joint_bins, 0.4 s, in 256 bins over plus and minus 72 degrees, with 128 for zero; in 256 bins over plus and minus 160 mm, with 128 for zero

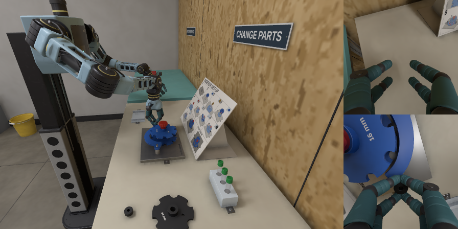R joints 55 33 -83 91 60 -78 -99, 448 -123 924, 0 0 -100, -93 38 0, 0, tips 19 -6 130, 19 5 130, -19 6 131, -19 -5 130. L joints 4 46 -23 105 -140 47 -85, 522 249 960, 60 -26 -76, -39 -92 0, 31, tips 19 24 131, 19 -23 131, -19 -24 131, -19 23 131. Torso joints 870. Base. Camera 436 -978 1378, 11 89 -44, 99 -13 -1

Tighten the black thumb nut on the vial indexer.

118 126 141 128 121 121 208 0 128 128 128 128 128 128 128 128 128 128 128 128 128 128 128 128 128 128 128 70 128 128 128 128 128 128 128 128 128 128 128 128 128 128 128 128
